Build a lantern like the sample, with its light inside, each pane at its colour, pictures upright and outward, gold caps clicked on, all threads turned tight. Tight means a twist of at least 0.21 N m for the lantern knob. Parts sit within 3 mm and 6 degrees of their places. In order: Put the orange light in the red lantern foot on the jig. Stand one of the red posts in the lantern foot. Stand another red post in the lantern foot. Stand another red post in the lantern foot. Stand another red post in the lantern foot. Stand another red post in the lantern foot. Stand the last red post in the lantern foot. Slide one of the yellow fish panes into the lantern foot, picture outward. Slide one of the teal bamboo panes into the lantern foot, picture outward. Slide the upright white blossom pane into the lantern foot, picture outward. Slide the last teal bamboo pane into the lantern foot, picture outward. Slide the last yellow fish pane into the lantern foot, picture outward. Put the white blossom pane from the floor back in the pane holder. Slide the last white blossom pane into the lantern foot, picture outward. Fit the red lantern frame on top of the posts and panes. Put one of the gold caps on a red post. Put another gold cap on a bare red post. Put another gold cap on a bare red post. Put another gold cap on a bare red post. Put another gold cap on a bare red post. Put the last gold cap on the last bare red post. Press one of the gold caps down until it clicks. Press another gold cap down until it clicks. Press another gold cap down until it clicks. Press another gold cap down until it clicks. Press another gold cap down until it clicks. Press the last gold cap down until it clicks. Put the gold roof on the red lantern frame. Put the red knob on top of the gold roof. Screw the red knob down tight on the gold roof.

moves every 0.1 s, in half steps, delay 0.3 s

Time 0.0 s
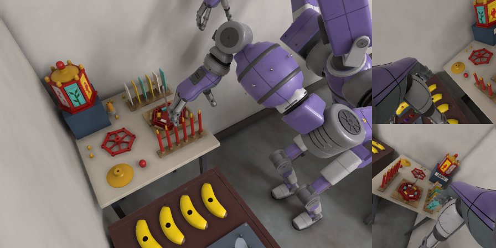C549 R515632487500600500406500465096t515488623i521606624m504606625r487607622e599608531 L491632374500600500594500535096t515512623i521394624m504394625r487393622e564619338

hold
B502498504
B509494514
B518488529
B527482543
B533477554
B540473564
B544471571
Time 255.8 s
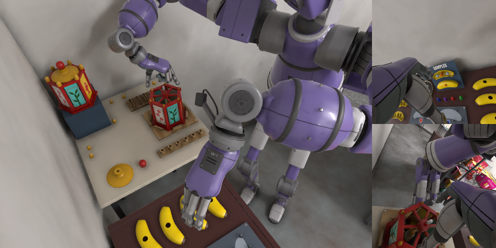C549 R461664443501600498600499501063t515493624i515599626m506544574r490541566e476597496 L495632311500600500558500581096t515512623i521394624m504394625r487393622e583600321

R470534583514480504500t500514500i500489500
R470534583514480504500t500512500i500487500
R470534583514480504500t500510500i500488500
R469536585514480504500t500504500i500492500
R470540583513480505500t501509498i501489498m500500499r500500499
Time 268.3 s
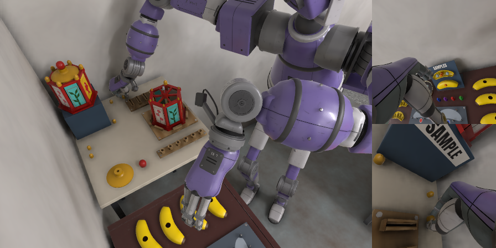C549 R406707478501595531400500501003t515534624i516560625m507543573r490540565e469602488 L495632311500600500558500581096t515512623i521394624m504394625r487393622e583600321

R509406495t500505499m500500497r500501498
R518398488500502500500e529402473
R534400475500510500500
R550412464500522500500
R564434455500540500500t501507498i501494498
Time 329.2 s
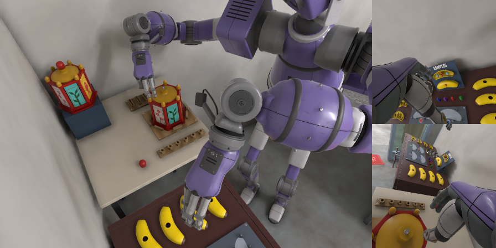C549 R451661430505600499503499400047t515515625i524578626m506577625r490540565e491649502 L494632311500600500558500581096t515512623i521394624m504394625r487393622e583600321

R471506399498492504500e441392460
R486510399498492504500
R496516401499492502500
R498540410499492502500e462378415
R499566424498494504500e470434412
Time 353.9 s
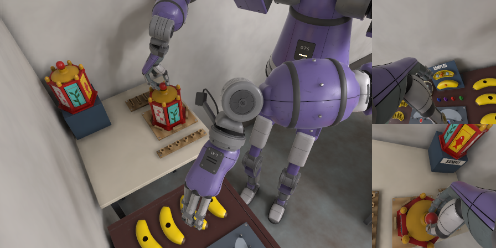C549 R461664441534594491410535524022t514527624i523565625m506564624r490543556e491607513 L495632311500600500558500581096t515512623i521394624m504394625r487393622e585581335

R505502504502602501500i499494498e471472477
R501502503502562501500
R498502504500524500500e492486494
R499502502500504500500
Rt503517495
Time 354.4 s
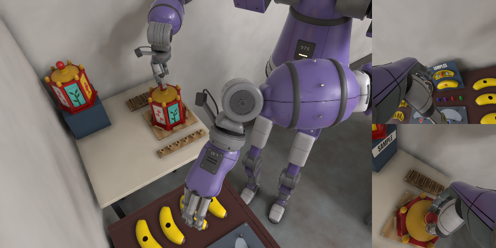C549 R461664442510594467471534589022t514528624i523565625m506564624r490543556e484605506 L495632311500600500558500582096t515512623i521394624m504394625r487393622e585581335

R497502501
Rt502513497i500495499m500496499
Rt501504499i500498500m500499500
R497502501500490500500t500499500i500501500m500501500
R494502500500450500500t500499500i499502500m500501500
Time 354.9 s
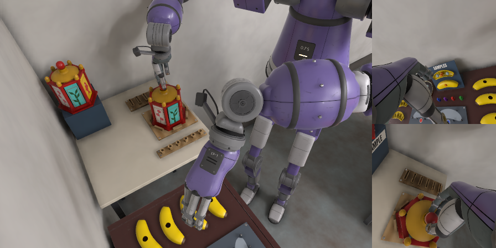C549 R461664442509594467475534591022t514528624i523565625m506564624r490543556e483603506 L495632311500600500558500581096t515512623i521394624m504394625r487393622e585581335

R491502496500408500500t500499500i500502500m500502500
R492502494500386500500t500498500i500503500m500503500
R494500493500380500500t500495500i500505500m500506500r500499502
R497500492502380501500m500506500r500499505e523502527
R497500492499384502500m500505501r500497506
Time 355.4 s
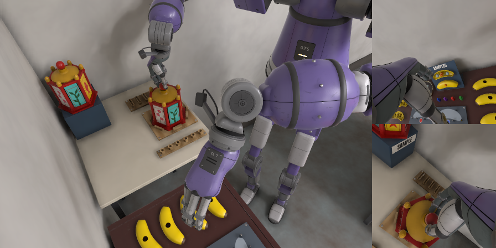C549 R461665442523594474438535571027t515525624i523567625m506566625r490543556e485603508 L495632311500600500558500581096t515512623i521394624m504394625r487393622e585581335

R499500491500380500500r500498506
R503500493500380500500t501500500r500499505e511490515
R505500493500382500500i501501501r500500504
R505500493500382500500
R507500494500382500500
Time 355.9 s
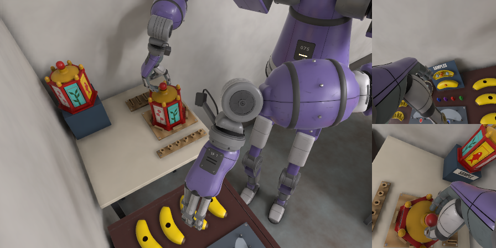C549 R460665441533594509409535477037t514521624i523572625m506572625r490540563e491604514 L495632311500600500558500581096t515512623i521394624m504394625r487393622e585581335

R508500497500382500500
R508500497500380500500
R509500499498382499500e475474481
R508500501498380499500e474472478
R508500506500380500500e470468472
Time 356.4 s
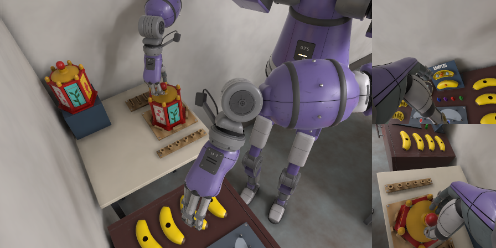C549 R461665440508594534479535409037t515521624i524573626m506573625r490540566e489600514 L495632311500600500558500581096t515512623i521394624m504394625r487393622e585581335

R507500505500380500500
R506502507500382500500
R503500508500382500500
R502500510500380500500
R501498509500380500500
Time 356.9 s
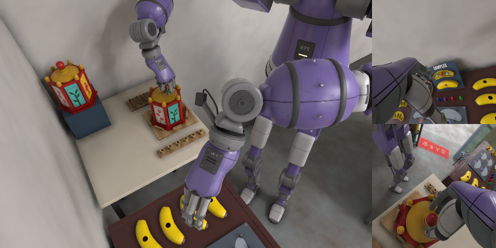C549 R462665440474594522572534439037t515521624i524573626m506573625r490540566e482593508 L495632311500600500558500581096t515512623i521394624m504394625r487393622e585581335

R499500508500382500500
R496500509500380500500
R495500507500384500500
R495500507500388500500
R494500504500400500500
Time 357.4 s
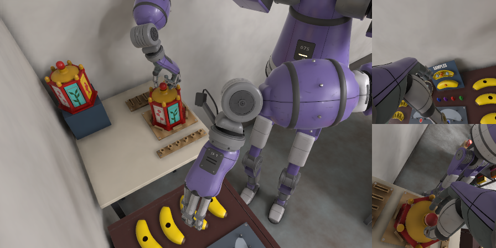C549 R462665441469594486586534537037t515521624i524573626m506573625r490540566e477586501 L495632311500600500558500581096t515512623i521394624m504394625r487393622e585581335

R497500503500438500500
hold
R500500500500496500500
hold
hold
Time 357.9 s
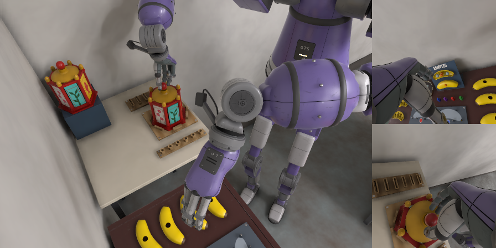C549 R462665442488594468533534588037t515521624i524573626m506573625r490540566e476586500 L495632311500600500558500581096t515512623i521394624m504394625r487393622e585581335

Rt500503500i500496500m500497500
Rt500505500i500494500m500495500
Rt500505500i500494500m500495500
R500500500500498500500t500505500i500495500m500495500
Rt499500500i500498500m500499500
R500500500500508500500t500508498i499495499m500497499r500500499
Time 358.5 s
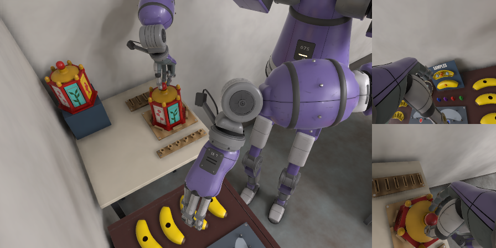C549 R462665442488594468533534588030t515524624i524569626m506569625r490540566e477586500 L495632311500600500558500581096t515512623i521394624m504394625r487393622e585581335

R503500499500550500500t501518495i498491497m500493497r500500497
R506500496500594500500t502524492i498488496m500490496
R507500494500614500500t503522493r500500497
R508500492500618500500t504520494r500500497
R506500492500616500500t504517496i499491498m500493498
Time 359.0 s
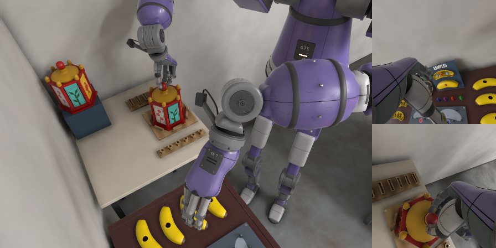C549 R462665442481594471552534578022t514527624i524564625m506564624r490540564e476585500 L495632311500600500558500581096t515512623i521394624m504394625r487393622e585581335

R503502493500616500500t503513497i499492498m500495499r500500497e512518522
R499502491500614500500t502512497i499493498m500497499r500501497e515520526
R498502490500618500500t502511497i499494498e521524528
R497502492500618500500t502510498i499495499r500501498e524530532
R494500493499614502500m500498499r500501498
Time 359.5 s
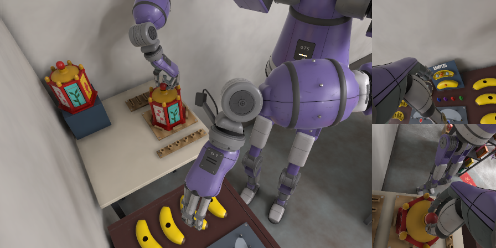C549 R462665441466594503593535491022t515527624i524564625m506564625r490540560e478588502 L495632311500600500558500581096t515512623i521394624m504394625r487393622e585581335

R493502495500614500500
R491502496498614499500t503510498r500501499e529528529
R490502498499616502500t503509498r500501499e528524527
R492502499499618502500i499496499e527522524
R491502501500616500500t502508498m499498500
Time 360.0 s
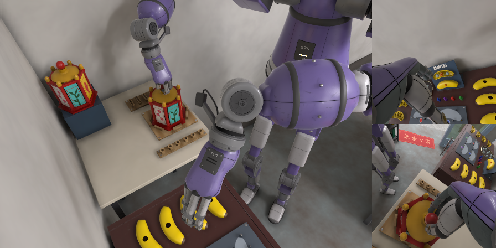C549 R462665440487594532537535414022t514527624i524564626m507564624r490542556e484595509 L495632311500600500558500581096t515512623i521394624m504394625r487393622e585581335

R490502502500618500500
R491502505501614503500t503509498
R493502506501618503500
R495502507500616500500t503511497
R496502509500616500500e491502490
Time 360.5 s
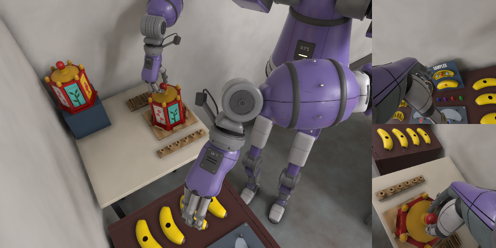C549 R461665440522594527441535427023t515526624i524564626m506564625r490543555e490601515 L495632311500600500558500581096t515512623i521394624m504394625r487393622e585581335

R498502510502616501500t503511498
R501502509502616501500t503512497i499495498m500498499
R503502508502618501500t503513497i499494498m500497499e472492473
R503502508503614499500
R506502507501618498500t503515496i499493498m500496498
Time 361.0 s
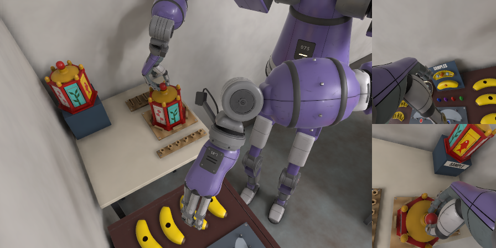C549 R461665441534594493408534518023t515526624i524564626m506564625r490543555e490603513 L495632311499600500558500581096t515512623i521394624m504394625r487393622e585581336

R506502507500612500500e475484472
R507502505503598499500t504515496e478486476
R505500504503576499500t504516496i498492498m500495499
R503500503503544499500t504517496
hold
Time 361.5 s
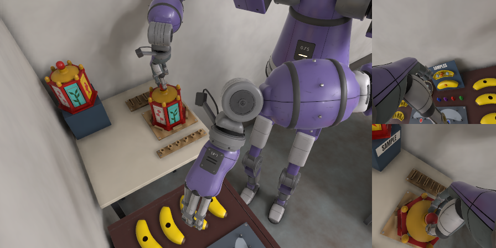C549 R461665442510594467469535588022t514527624i524564625m506564624r490543555e484602507 L495632311499600500558500582096t515512623i521394624m504394625r487393622e585581335

R500502500t504516496
Rt503514497i499493498m500496499
Rt503511497i499494498m500498499
R499502502t502508498i500496499m500499499
Rt501503500i500499500m500499500
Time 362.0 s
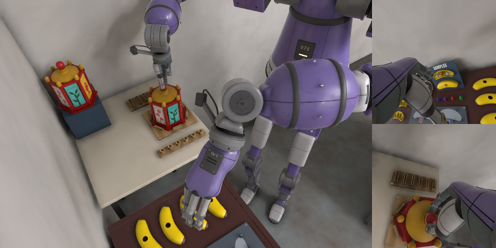C549 R461665442502594466494534594022t515527624i524564625m506563625r490543555e482602504 L495632311500600500558500581096t515512623i521394624m504394625r487393622e585581335

R499502502500490500500t501500500i500501500m500501500
R496502500500450500500t500499500i500501500
R493502497500410500500t500499500i500502500m500502500
R493500495500390500500t499498500i500503500m500503500
R493500495500382500500t499495500i500507500m500507500r500499502
R494500493500386500500m500507501r500499505
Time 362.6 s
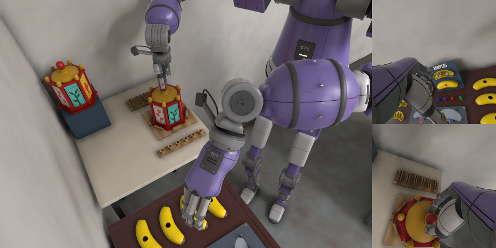C549 R461665442507594467480534592025t516525625i524565626m506564625r490543555e482601505 L495632311500600500558500581096t515512623i521394624m504394625r487393622e585581335

R497500492500384500500t500498500r500498507e524506525
R497500492500384500500m501502500r500498506
R499500491500382500500r500499505
R502498490500382500500e512496514
R505500493500386500500r500500502e505490509
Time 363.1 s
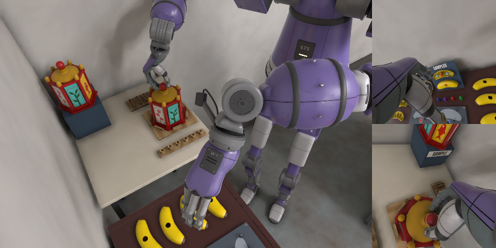C549 R460665441533594489411534529037t515520625i524572626m506572625r490541560e488603512 L495632311500600500558500581096t515512623i521394624m504394625r487393622e585581335

R505500493500384500500e498486504
R507500494500384500500r500500501e494486500
R509500495498382499500e488484493
R510500498500382500500e483480489
R506500500500384500500e477478482
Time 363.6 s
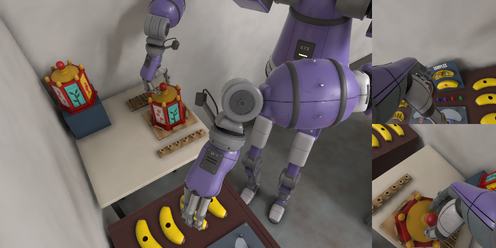C549 R461665440525594524432535435037t515521625i524572626m507573625r490540565e491601515 L495632311500600500558500581096t515512623i521394624m504394625r487393622e585581335

R508500501500382500500
R509502504500382500500
R507498505500382500500
R506500507500384500500
R503500508500384500500
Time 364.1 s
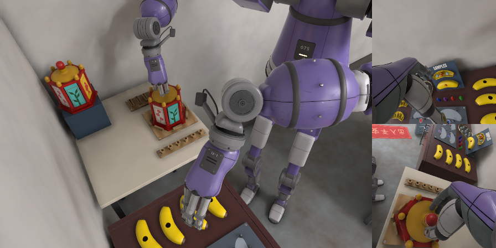C549 R462665440491594533525535410037t515521625i524572626m507573625r490540566e486596511 L495632311500600500558500581096t515512623i521394624m504394625r487393622e585581335

R502500510500384500500
R501500509500384500500
R501500509500386500500
R497500507500386500500
R495500507500384500500
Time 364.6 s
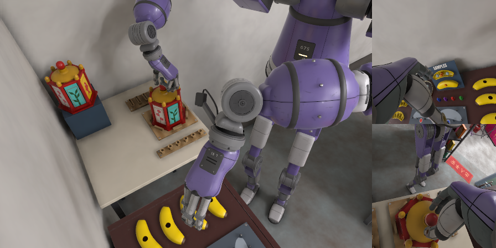C549 R462665441466594507592535481037t515521625i524572626m507573625r490540566e479589504 L495632311500600500558500582096t515512623i521394624m504394625r487393622e585581335

R495500507502386501500
R496500505502402501500
R495500502500424500500
R497500503500456500500
hold
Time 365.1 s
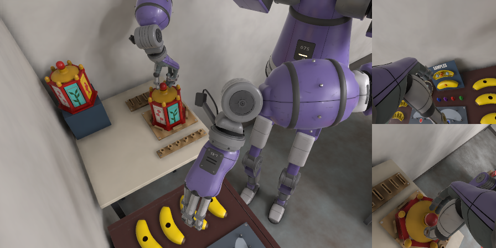C549 R462665442477594474562534571037t515521625i524572626m507573625r490540566e476585499 L495632311500600500558500581096t515512623i521394624m504394625r487393622e585581335

hold
hold
R500500500500500500500t500506500i500494500m500496500
R500500500500498500500
Rt500506500i500494500m500496501
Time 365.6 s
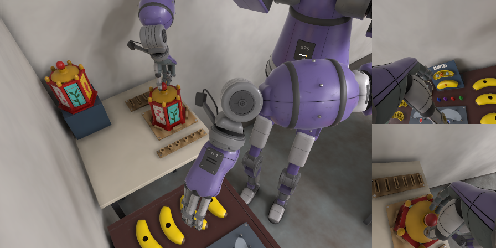C549 R462665442488594468533534588037t515521625i524572626m507573625r490540566e477586500 L495632311500600500558500581096t515512623i521394624m504394625r487393622e585581335

Rt500500499i500496500m500496501
Rt500502500i500499500m499500500
R500500500500508500500t501510498i499496499m500497498r500500499
R503500497500550500500t501519495i499492497m500494496r500500497
R506500496500596500500t501516496i499493498m500495498
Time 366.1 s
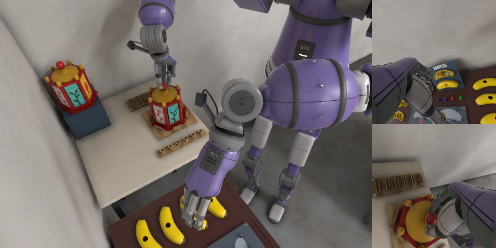C549 R462665442488594468532534588027t515524624i524565626m507567626r490540566e477586500 L495632311500600500558500581096t515512623i521394624m504394625r487393622e585581335

R507502494500616500500i499492498r500500497
R507502494498616499500t504516495i498491497m499496499r500500497
R506500492498618499500t504518495i498490497m500495499
R502500490498620499500t504519494m500494498r500500497
R499502491500616500500t504522493i498488496m500493497r500501497e518528525
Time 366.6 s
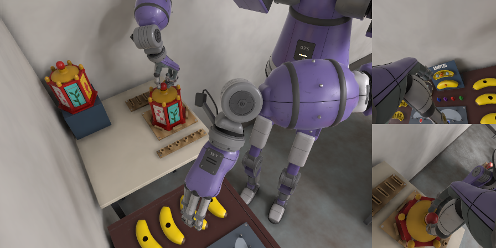C549 R462665441470594483580535548022t514528624i524565625m506565624r490540562e476585499 L494632311500600500558500581096t515512623i521394624m504394625r487393622e585581335

R499502491500618500500t503520494i498488497m500493498e523532529
R498502490500620500500t503519494i498489497m500494498r500501498e527536533
R495502491500618500500t503518495i498490497m500495499r500501498e530540532
R492502494500616500500t503517496i498492498m500497499e532536533
R491500496499618502500t503515496i499494498m500498499r500501499
